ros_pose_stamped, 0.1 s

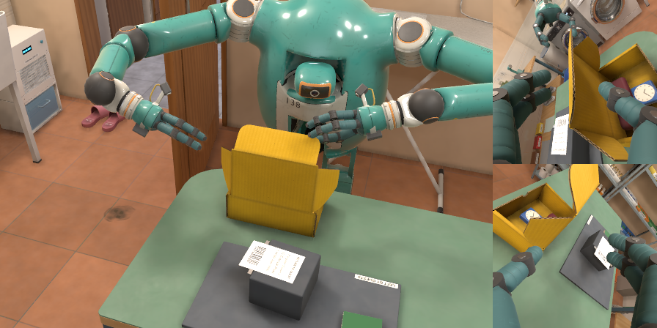R 527 -180 218, -6 90 -44, 68 36 64, 74, tips 0 -46 145, 12 45 147, -12 45 147. L 446 72 244, 29 -90 -32, -64 6 -77, 54, tips 0 36 145, 12 -34 147, -12 -35 146. Base. Camera 1378 205 844, -77 -24 -59, -31 95 1
right_pose: {position: {x: 0.5265, y: -0.1802, z: 0.2175}, orientation: {x: -0.294, y: -0.796, z: -0.484, w: 0.215}}
right_gripper: {position: 0.0742}
right_thumb: {thumb_x: 0.0000, thumb_y: -0.0462, thumb_z: 0.1455}
right_index: {index_x: 0.0115, index_y: 0.0451, index_z: 0.1467}
right_middle: {middle_x: -0.0115, middle_y: 0.0450, middle_z: 0.1467}
left_pose: {position: {x: 0.4463, y: 0.0724, z: 0.2441}, orientation: {x: 0.368, y: -0.723, z: 0.578, w: 0.094}}
left_gripper: {position: 0.0536}
left_thumb: {thumb_x: 0.0000, thumb_y: 0.0360, thumb_z: 0.1452}
left_index: {index_x: 0.0115, index_y: -0.0345, index_z: 0.1465}
left_middle: {middle_x: -0.0115, middle_y: -0.0349, middle_z: 0.1464}
base: {forward: 0.0000, left: 0.0000, turn_left: 0.000}

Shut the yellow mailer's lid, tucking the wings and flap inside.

right_pose: {position: {x: 0.5270, y: -0.1805, z: 0.2170}, orientation: {x: -0.294, y: -0.796, z: -0.483, w: 0.215}}
right_gripper: {position: 0.0745}
right_thumb: {thumb_x: 0.0000, thumb_y: -0.0468, thumb_z: 0.1453}
right_index: {index_x: 0.0115, index_y: 0.0450, index_z: 0.1466}
right_middle: {middle_x: -0.0115, middle_y: 0.0449, middle_z: 0.1467}
left_pose: {position: {x: 0.4628, y: 0.1167, z: 0.2367}, orientation: {x: 0.299, y: -0.766, z: 0.559, w: 0.106}}
left_gripper: {position: 0.0614}
left_thumb: {thumb_x: 0.0000, thumb_y: 0.0396, thumb_z: 0.1451}
left_index: {index_x: 0.0115, index_y: -0.0383, index_z: 0.1464}
left_middle: {middle_x: -0.0115, middle_y: -0.0388, middle_z: 0.1463}
base: {forward: 0.0002, left: 0.0000, turn_left: 0.000}
